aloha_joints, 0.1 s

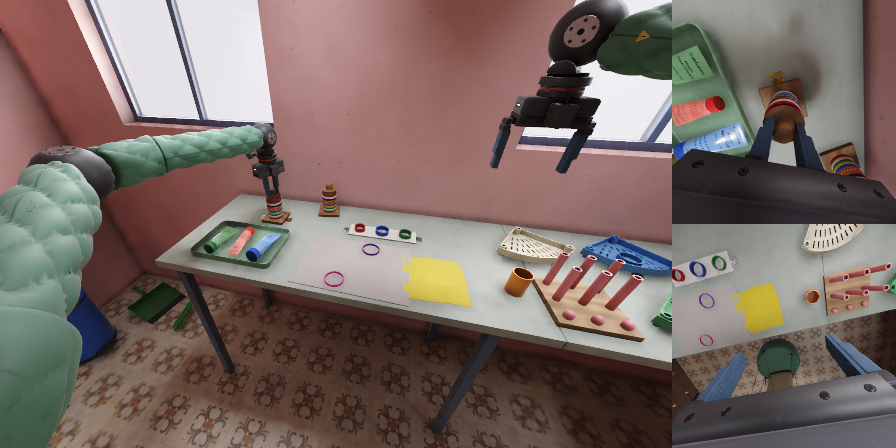R joints 121 49 -99 106 -67 98 -123, 711 -235 375, 0 0 -100, 0 -100 0, 110. L joints 99 49 -102 71 97 -87 -97, 936 483 125, 0 0 -100, 88 -47 0, 27. Torso joints 564. Base. Camera 150 23 543, 81 21 -55, 25 -97 0
[1.725, 0.860, -1.777, 1.245, 1.690, -1.513, -1.692, 0.25, 2.108, 0.861, -1.731, 1.851, -1.174, 1.712, -2.151, 1.00, 0.564, 0.000, 0.000, 0.000]

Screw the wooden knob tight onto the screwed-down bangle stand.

[1.715, 0.860, -1.759, 1.244, 1.681, -1.522, -2.206, 0.17, 2.109, 0.861, -1.731, 1.850, -1.173, 1.713, -2.151, 1.00, 0.563, 0.000, 0.000, 0.000]
